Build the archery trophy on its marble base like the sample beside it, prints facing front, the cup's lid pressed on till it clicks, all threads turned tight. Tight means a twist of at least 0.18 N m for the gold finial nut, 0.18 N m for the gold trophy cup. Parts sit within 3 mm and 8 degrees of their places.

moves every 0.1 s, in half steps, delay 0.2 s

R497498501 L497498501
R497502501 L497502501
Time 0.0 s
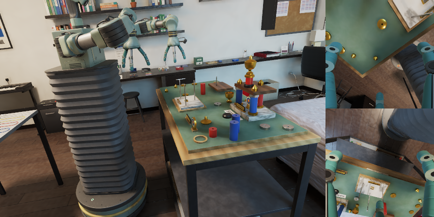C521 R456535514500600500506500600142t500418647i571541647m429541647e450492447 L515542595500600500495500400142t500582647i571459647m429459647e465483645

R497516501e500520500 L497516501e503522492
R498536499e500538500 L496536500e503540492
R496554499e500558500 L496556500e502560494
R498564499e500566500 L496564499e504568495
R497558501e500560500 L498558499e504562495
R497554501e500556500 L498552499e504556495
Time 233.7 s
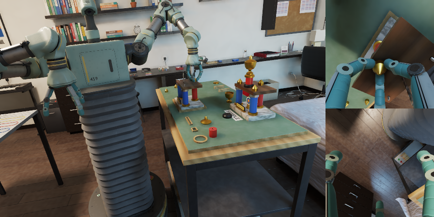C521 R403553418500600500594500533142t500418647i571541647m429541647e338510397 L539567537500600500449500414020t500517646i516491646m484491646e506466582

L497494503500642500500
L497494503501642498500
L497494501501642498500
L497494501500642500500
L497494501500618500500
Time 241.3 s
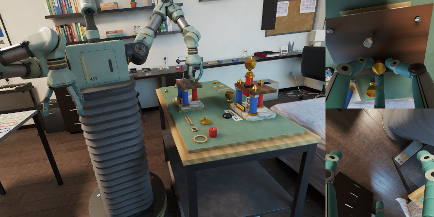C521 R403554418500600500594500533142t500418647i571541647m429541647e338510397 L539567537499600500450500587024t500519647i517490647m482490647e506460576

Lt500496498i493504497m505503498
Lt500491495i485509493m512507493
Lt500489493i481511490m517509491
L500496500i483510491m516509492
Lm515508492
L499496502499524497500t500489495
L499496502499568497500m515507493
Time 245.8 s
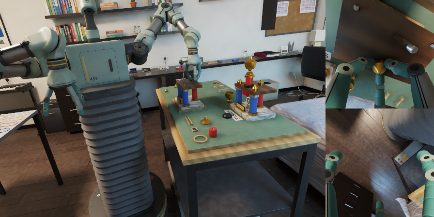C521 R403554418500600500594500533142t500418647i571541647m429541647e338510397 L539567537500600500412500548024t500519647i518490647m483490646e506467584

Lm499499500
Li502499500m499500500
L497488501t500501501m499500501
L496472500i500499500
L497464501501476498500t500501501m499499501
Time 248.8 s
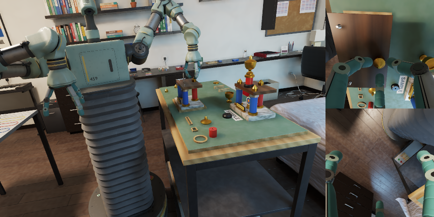C521 R403554418500600500594500533142t500418647i571541647m429541647e338510397 L539563537500600500563500578032t500523647i521488647m479488647e503457575

L497506503500382500500
L497524503500426500500
L496534500e527514495
hold
L497510501
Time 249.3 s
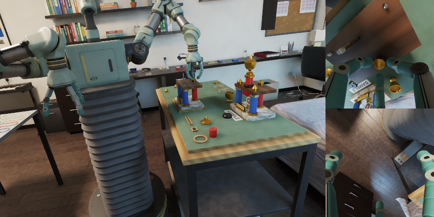C521 R403554418500600500594500533142t500418647i571541647m429541647e338510397 L539566537500600500496500600032t500523647i521488647m479488647e505458575

hold
hold
hold
Lt500495500i497502500m504502500
Li496503500m505503500
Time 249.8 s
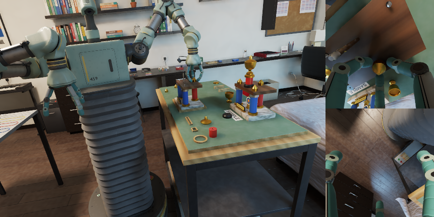C521 R403553418500600500594500533142t500418647i571541647m429541647e338510397 L539567537500600500496500600032t500523647i521488647m479488647e506459575

Lt500494500
Lt500494500i496503500m505503500
Lt500499499i499501499m502501499
Lt500493496i491505495m510506495
Lt500487493i483510490m518510489
Lt500485492i481511489m519511488
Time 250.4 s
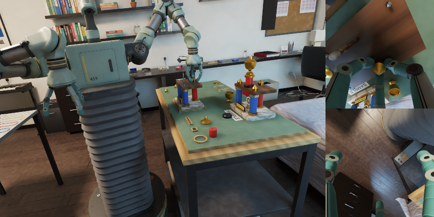C521 R403554418500600500594500533142t500418647i571541647m429541647e338510397 L539567537500600500496500600023t500518647i518490647m483490647e506459575

L497496501t500486493
hold
L497496501498506499500
L497496501500544500500t500486493i481511489m519511489
L497496501500588500500
L498496499501624498500t500485493i480511489
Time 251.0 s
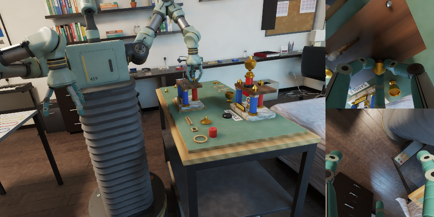C521 R403554418500600500594500533142t500418647i571541647m429541647e338510397 L539568537500600500497500600020t500517646i517491646m484491646e506459575

L498496499501636498500m521511488
L498494499500640500500t500484492i480512488
L499494502500640500500m522511487
L500496500500640500500
L498496499498640499500
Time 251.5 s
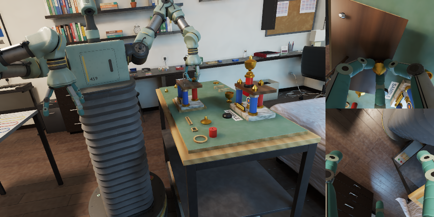C521 R403553418500600500594500533142t500418647i571541647m429541647e338510397 L539568537500600500575500566020t500517646i516490646m484492646e506461578

L497494501501640498500
L497494501500640500500
L497494501501640498500
L497494501500640500500
L497494501500642500500
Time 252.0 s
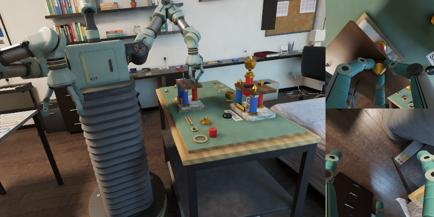C521 R403554418500600500594500533142t500418647i571541647m429541647e338510397 L539568537500600500598500482020t500517646i516490646m484492646e506463579

L497494501500642500500i481513488m523510487
L497494501500642500500
L496494500501640498500
L496494500501640498500i482514488m524508486e501510509
L496494500500636500500
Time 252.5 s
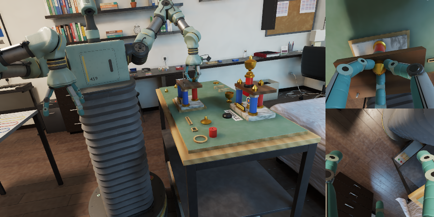C521 R403554418500600500594500533142t500418647i571541647m429541647e338510397 L539568537500600500536500407020t500516646i515489646m483493646e506464581

L497496501500500500500i484516488m525506486
hold
Li485518489m527504486
hold
L499496502i481514488m523508487
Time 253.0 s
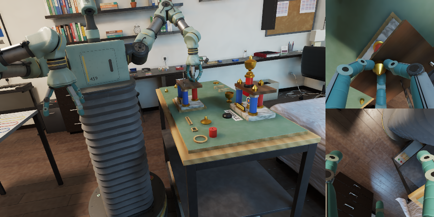C521 R403553418500600500594500533142t500418647i571541647m429541647e338510397 L539568537500600500491500400019t500516646i516491646m484492646e506465582

hold
L499496502500508500500t500479488i472517480m529513480
L499496502500518500500t500477487i471517479m530514479
L499496502500528500500i470517478m531514478
L499496502500534500500
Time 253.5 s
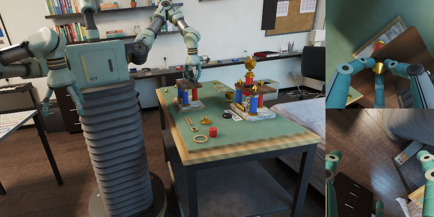C521 R403554418500600500594500533142t500418647i571541647m429541647e338510397 L539568536500600500496500400019t500516646i517492646m485491646e506465582

L499496502500536500500
L499496502500536500500i472519479
L499496502500530500500
L497496501500522500500i474521480m534510478
L497496501501516498500
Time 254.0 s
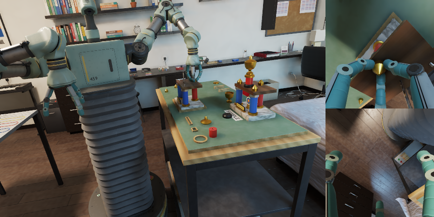C521 R403554418500600500594500533142t500418647i571541647m429541647e338510397 L539568536500600500473500404019t500516646i514489646m483494646e506466582

L497496503501514498500i476523480m536508478
L497496503500514500500
L497498501500500500500
Li477523480m536507477
hold
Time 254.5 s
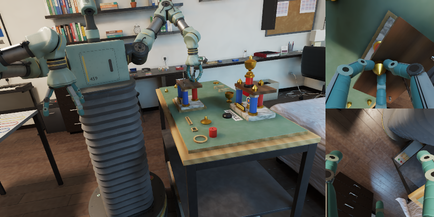C521 R403554418500600500594500533142t500418647i571541647m429541647e338510397 L539568536500600500463500407019t500516646i514489646m483494646e506466582

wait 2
Lt499478487i476522480
Lt500489495i488511493m517506492
Lt500501500i500500501m500500501
Lt500502500i501499500m499499500
L497496501t500503500i503499500m498498500
L497484501t500503499i503499499m498498499
L497468501t500509500i509497500m494494500
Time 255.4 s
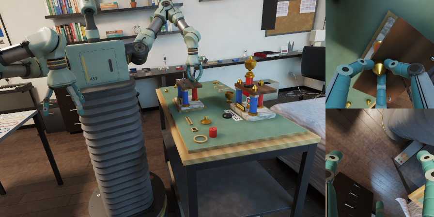C521 R403554418500600500594500533142t500418647i571541647m429541647e338510397 L539568536500600501465501406023t500518646i515487646m481493647e507465581

L497442501t500513500i512496500m491492499e467484509
L497424503t500511501i510497501m493493500e460494522
L497408503e458512538
L497404503e466530547
L497410501e478536543
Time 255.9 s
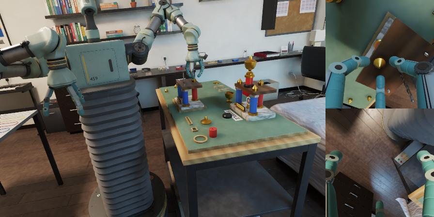C521 R403554417500600500594500533142t500418647i571541647m429541647e338510397 L539559536500600501465501406046t500531646i527484646m473485646e500464585

L497424501e486530531
L497450501e494516517
Lm500499500
hold
hold
